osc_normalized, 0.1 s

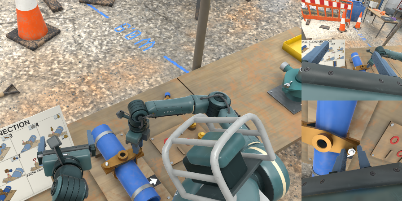R 460 -7 147, 0 1 -100, 54 -84 -1, 27. L 330 291 535, 90 -33 -29, -35 -94 -1, 110. Base. Camera -317 457 1327, 58 -39 -71, -54 -84 2

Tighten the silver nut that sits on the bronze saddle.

[0.002, -0.002, 0.000, 0.000, 0.000, 0.337, 0.51, 0.000, 0.000, 0.000, 0.000, 0.000, 0.000, -1.00, 0.000, 0.000, 0.000]
